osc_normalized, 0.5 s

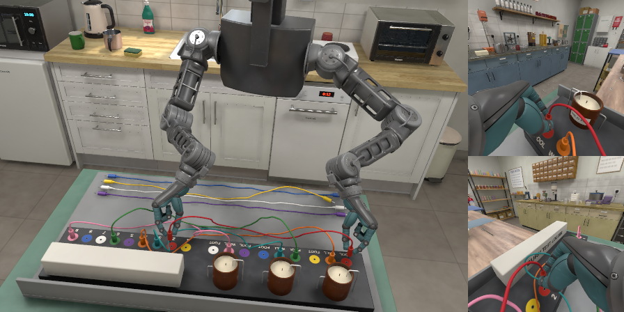R 737 -85 110, 50 27 -82, 51 -86 3, 2, tips 16 35 124, 16 58 125, 7 45 62, -10 43 56. L 637 406 108, 54 -17 -82, -33 -94 -3, 2, tips 15 -35 124, 16 -59 125, 7 -45 63, -11 -43 56. Base. Camera 1387 269 899, -78 -21 -59, -28 96 3

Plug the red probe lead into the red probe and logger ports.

[0.000, 0.000, 0.000, 0.000, 0.000, 0.000, 0.99, 0.000, 0.000, 0.000, 0.000, 0.000, 0.000, 0.000, 0.000, 0.000, 0.000, 0.000, 0.000, 0.000, 0.000, -0.004, -0.001, -0.005, 0.001, 1.00, 0.000, 0.000, 0.000, 0.000, 0.000, 0.000, 0.000, 0.000, 0.000, 0.000, 0.000, 0.000, 0.000, 0.000, 0.000]
